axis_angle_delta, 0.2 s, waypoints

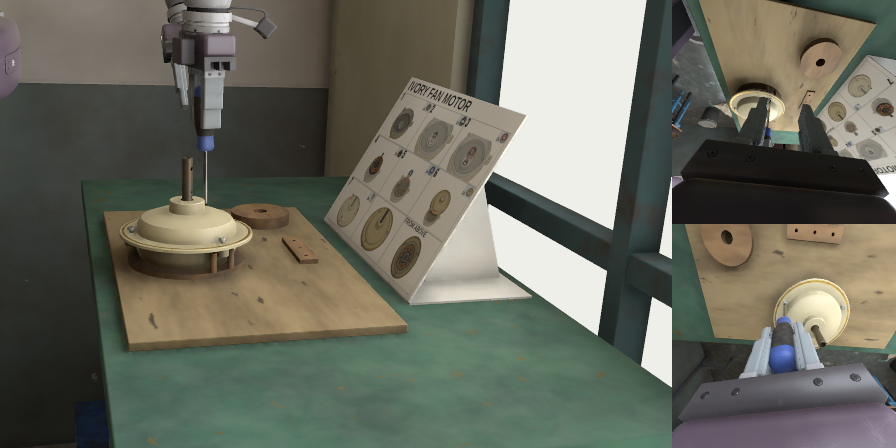R 402 73 1025, 0 0 -100, 26 -97 0, 27. L 418 233 1029, 8 -44 -89, 100 0 9, 42. Base. Camera 199 -1208 1238, 29 92 -27, 96 -29 6

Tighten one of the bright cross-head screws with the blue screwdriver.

right position: -0.1 -0.1 -0.1; rotation: 0.13 0.09 -0.99 3.0; gripper: 0.0
